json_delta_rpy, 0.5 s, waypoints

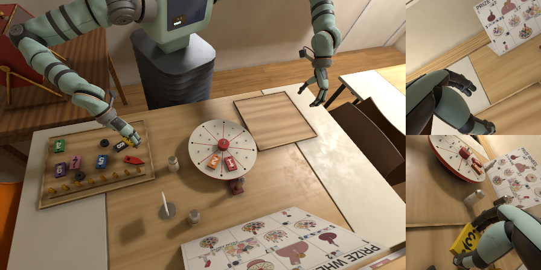R 332 -421 91, -1 0 -100, 94 35 -1, 48, tips 13 8 105, 17 68 105, 3 69 105. L 623 192 192, -7 -29 -96, -97 25 -1, 58, tips 13 -4 105, 18 -75 105, 4 -75 105. Base. Camera 765 -479 706, -40 39 -83, 62 78 7

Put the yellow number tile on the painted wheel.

{"right": {"position": {"x": 129.7, "y": 141.5, "z": 24.4}, "rotation": {"roll": 0.9, "pitch": 0.0, "yaw": 34.2}, "grip": 0.41, "thumb": {"thumb_x": 1.9, "thumb_y": 31.8, "thumb_z": -7.2}, "index": {"index_x": -0.3, "index_y": -20.7, "index_z": -4.1}, "middle": {"middle_x": 0.5, "middle_y": -11.4, "middle_z": -2.8}}, "left": {"position": {"x": -0.3, "y": 0.1, "z": 0.0}, "rotation": {"roll": -0.1, "pitch": 0.0, "yaw": 0.0}, "grip": 0.73, "thumb": {"thumb_x": 0.1, "thumb_y": -0.1, "thumb_z": 0.0}, "index": {"index_x": 0.0, "index_y": -0.3, "index_z": 0.1}, "middle": {"middle_x": 0.0, "middle_y": 0.2, "middle_z": 0.0}}}
